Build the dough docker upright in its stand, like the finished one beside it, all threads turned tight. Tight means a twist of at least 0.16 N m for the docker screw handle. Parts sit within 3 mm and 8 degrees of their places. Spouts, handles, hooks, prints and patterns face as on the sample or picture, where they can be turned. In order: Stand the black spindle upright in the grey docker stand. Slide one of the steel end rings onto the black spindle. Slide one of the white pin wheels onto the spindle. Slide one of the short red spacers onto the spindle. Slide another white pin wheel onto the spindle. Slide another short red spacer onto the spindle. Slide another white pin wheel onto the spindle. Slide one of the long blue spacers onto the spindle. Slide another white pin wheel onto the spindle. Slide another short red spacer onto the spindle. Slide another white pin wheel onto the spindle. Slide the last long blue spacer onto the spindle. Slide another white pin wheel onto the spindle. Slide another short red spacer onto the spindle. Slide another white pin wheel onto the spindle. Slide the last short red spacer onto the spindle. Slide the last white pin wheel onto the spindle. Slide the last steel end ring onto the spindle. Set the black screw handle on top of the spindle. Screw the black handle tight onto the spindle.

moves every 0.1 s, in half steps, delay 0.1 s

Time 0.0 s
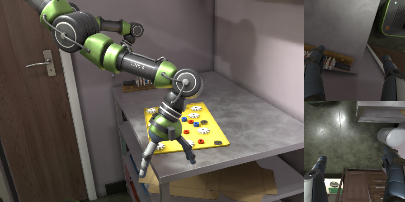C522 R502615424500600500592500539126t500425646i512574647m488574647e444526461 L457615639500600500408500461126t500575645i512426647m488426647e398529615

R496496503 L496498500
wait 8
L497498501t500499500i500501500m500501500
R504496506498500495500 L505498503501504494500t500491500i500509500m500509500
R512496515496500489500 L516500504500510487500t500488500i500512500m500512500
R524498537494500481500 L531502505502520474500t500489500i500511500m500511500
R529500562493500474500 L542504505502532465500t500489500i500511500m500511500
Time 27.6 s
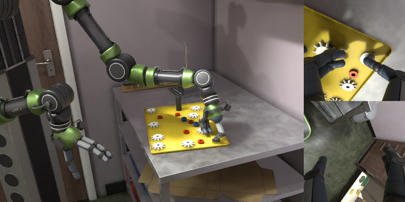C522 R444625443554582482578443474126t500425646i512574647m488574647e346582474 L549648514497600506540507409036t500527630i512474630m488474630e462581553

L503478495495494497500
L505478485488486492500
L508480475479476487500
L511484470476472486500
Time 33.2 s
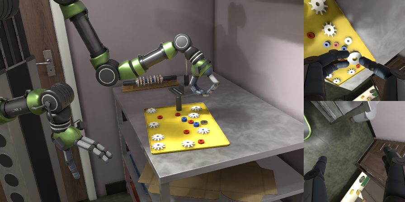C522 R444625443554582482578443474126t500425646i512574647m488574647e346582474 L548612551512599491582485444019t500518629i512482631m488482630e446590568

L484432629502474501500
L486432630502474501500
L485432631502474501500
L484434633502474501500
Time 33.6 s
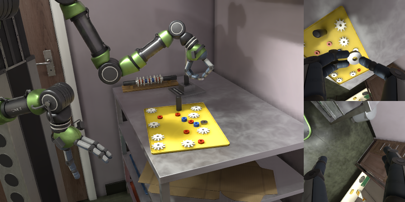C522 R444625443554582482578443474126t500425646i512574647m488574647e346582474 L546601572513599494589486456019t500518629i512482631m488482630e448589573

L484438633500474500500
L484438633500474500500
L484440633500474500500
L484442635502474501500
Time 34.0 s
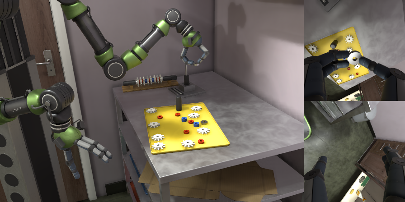C522 R444625443554582482578443475126t500425646i512574647m488574647e346582474 L543591593513599495594486470019t500518629i512482631m488482630e452586580

L484444635502474501500
L483446637502474501500
L483450637502474501500
L482454639500474500500
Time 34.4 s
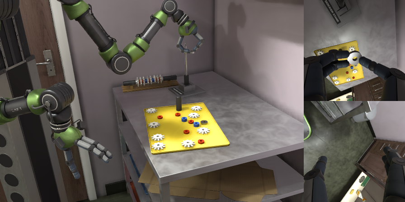C522 R444625443554582482578443475126t500425646i512574647m488574647e346582474 L541583615513599497598486484019t500518629i512482631m488482630e456582590

L484458635501474498500
L484464629501476498500
L486470607503480499500
L489480580502484501500
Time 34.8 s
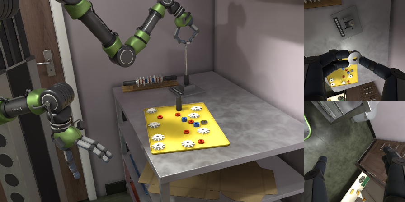C522 R444625443554582482578443475126t500425646i512574647m488574647e346582474 L539577635514599499599486496019t500518629i512482631m488482630e459578598

L491486549
hold
hold
hold
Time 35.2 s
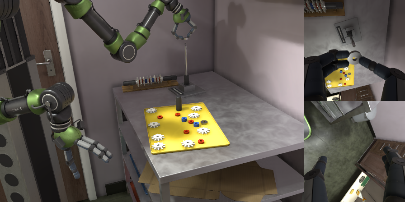C522 R444625443554582482578443475126t500425646i512574647m488574647e346582474 L538575645514599500599486503019t500518629i512482631m488482630e460575603

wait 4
L497496496
hold
hold
L499506511
L500514522
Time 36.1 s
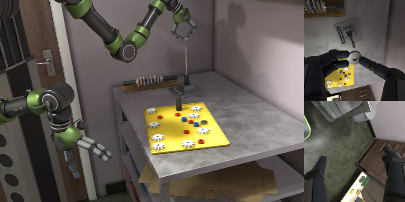C522 R444625443554582482578443475126t500425646i512574647m488574647e346582474 L538575646514599500599486503019t500518629i512482631m488482630e460575603

L499522524
L497524514
L497524505
L498524499
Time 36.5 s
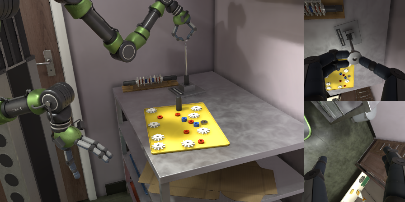C522 R444625443554582482578443475126t500425646i512574647m488574647e346582474 L538579649513599500599487503019t500518629i512482631m488482630e459575604

L497528496
L497532496
L496538498496500500500
L497542501487500498500
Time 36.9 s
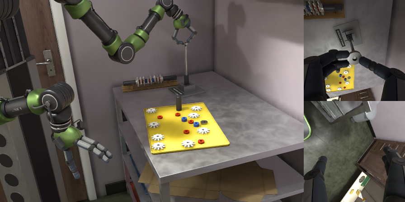C522 R444625443554582482578443474126t500425646i512574647m488574647e346582474 L538584649513599500599487503019t500518629i512482631m488482630e457577602

L497550501474500498500t500491495m500506498
L496558503463500497500
L496562503456500498500
L496562503453498499500
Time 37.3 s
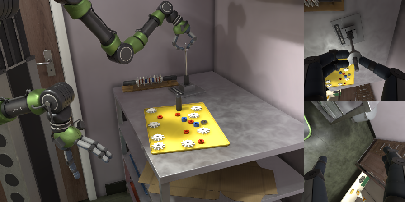C522 R444625443554582482578443475126t500425646i512574647m488574647e346582474 L538592649514598486599486505019t500518629i512482631m488482631e456578603

L497558501461498498500
L497556501470500498500
L498566499
L498578499491500500500
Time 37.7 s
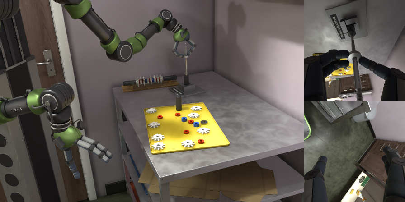C522 R444625443554582482578443475126t500425646i512574647m488574647e346582474 L538602649515593466599487508019t500518628i512481631m488483631e455576607

L496588498
L496590498
L498582499
L499568497
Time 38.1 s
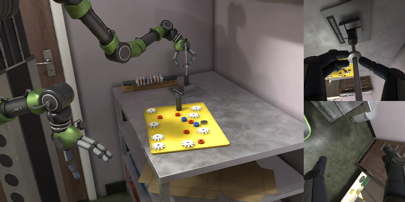C522 R444625443554582482578443475126t500425646i512574647m488574647e346582474 L538616649514592463599488508019t500518628i512481631m488483631e453577607

L499550497
L497536496t500494496i500505498m500504497
L496520498t500498499i500502499m500501499
L495510497t500501500i500499500m500499500
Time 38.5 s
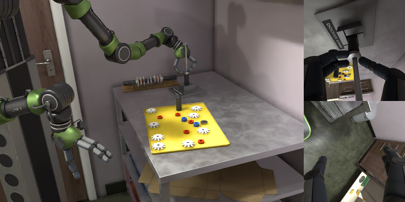C522 R444625443554582482578443475126t500425646i512574647m488574647e346582474 L539624649515592463599488508019t500518628i512481631m488482631e453578606

Lt500502500i500498500m500498500
Lt500504500i500496500m500496500
Lt500507500i500494500m500492500
Lt500507501i500494500
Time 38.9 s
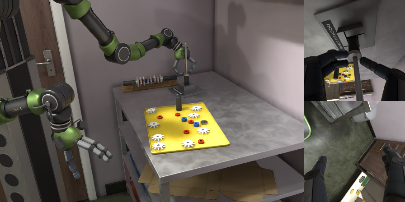C522 R444625443554582482578443475126t500425646i512574647m488574647e346582474 L538625649515592463599488508026t500521628i512478631m488479631e452578606

hold
Lt500503501
L497492501
L497480501
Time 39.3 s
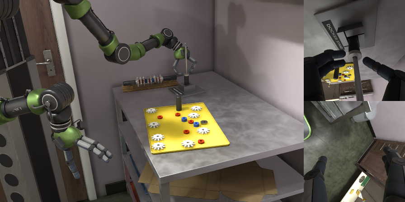C522 R444625443554582482578443475126t500425646i512574647m488574647e346582474 L538625649515592463599488508035t500526629i512474631m488474631e452578606

L496470516t500508502i500493502m500493502
L496464538
L496466556m500493501
L498468566i500497500m500497500
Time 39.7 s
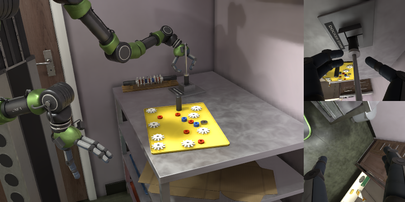C522 R444625443554582482578443474126t500425646i512574647m488574647e346582474 L538620654515592463599487508048t500533631i512468633m488468633e454576609

L496470556
L497468537503502499500
L497452514504506500500
L498428499507510499500
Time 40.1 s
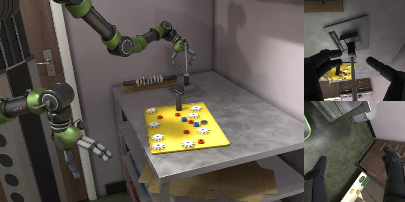C522 R444625443554582482578443475126t500425646i512574647m488574647e346582474 L538617661514592464599487508050t500534631i512467632m488467633e455572614

L501402485509514500500
L503386468511518501500
L506388443513520502500
L510402413515522501500
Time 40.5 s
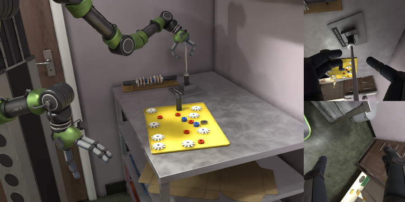C522 R444625443554582482578443475126t500425646i512574647m488574647e346582474 L539599657511594468599487498050t500534631i512467632m488467633e458570614

L515434386515522501500
L515470369515522501500
L514504361513522502500
L513534363513522502500
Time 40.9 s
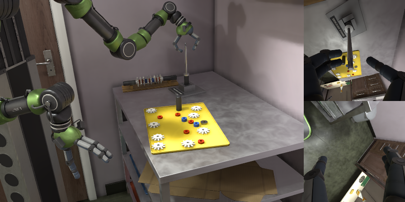C522 R444625443554582482578443474126t500425646i512574647m488574647e346582474 L541592638507597476598489485050t500534631i512467632m488467633e459575604

L511556367513522502500
L509572375515522501500
L507584380515522501500
L505594388513522500500
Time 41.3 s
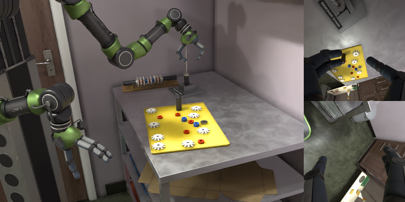C522 R444625443554582482578443475126t500425646i512574647m488574647e346582474 L543601620504598482596491473050t500534631i512467632m488467633e457580595

L502602394513522500500
L500608402513522500500
L498612405515522501500
L498616411515522501500
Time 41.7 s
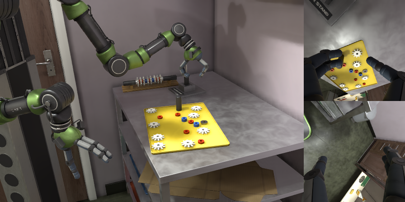C522 R444625443554582482578443475126t500425646i512574647m488574647e346582474 L544618604502599489592494461050t500534631i512467632m488467633e451586584

L498614416513522500500
L498608425513520500500
L496592437512516499500
L497568453507512499500
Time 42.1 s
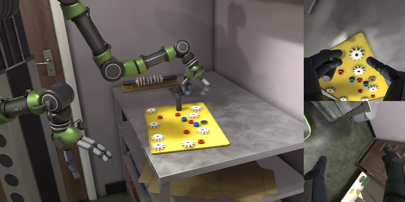C522 R444625443554582482578443474126t500425646i512574647m488574647e346582474 L544638590500600498586499449050t500534631i512467632m488467633e446589576

L496544471504508500500
hold
hold
hold
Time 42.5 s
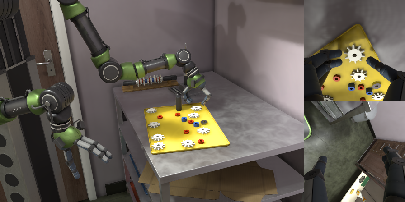C522 R444625443554582482578443475126t500425646i512574647m488574647e346582474 L544644586500600500584500446050t500534631i512467632m488467633e445589575

hold
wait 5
L499508502
L498516504
L496522503
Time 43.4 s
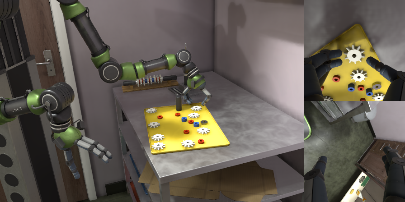C522 R444625443554582482578443474126t500425646i512574647m488574647e346582474 L544645586500600500584500446050t500534631i512467632m488467633e445589575

L496524503
L497524501
L498520499t500499500
L498514499t500497499i500502499m500502499
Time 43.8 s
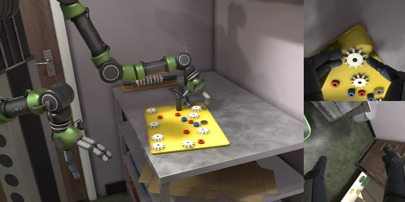C522 R444625443554582482578443475126t500425646i512574647m488574647e346582474 L544648587500600500584500446050t500534631i512467632m488467633e445589575

L498510499t500497498i500503498m500503498
Lt500489498i500512498m500511498
Lt500489499m500511499
Lt500488500i500512500m500512500
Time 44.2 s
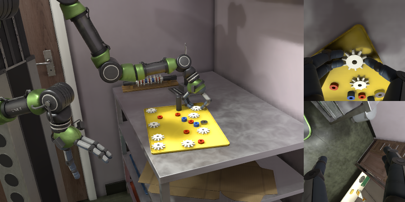C522 R444625443554582482578443474126t500425646i512574647m488574647e346582474 L544650587500600500584500446036t500527630i512474631m488474631e446589575

Lt500500499i500499499m500499499
Lt500499497i500501498m500499498
hold
L498502499t500494498i500505498m500504499
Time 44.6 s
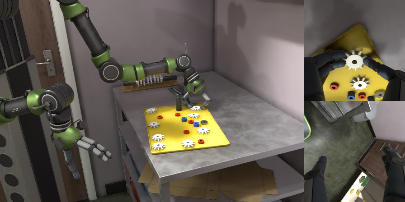C522 R444625443554582482578443474126t500425646i512574647m488574647e346582474 L544650587500600500584500446036t500527628i512474630m488474630e446589575

Li500505499m500504500
L498498499
L498496499
L498490499
L498482499
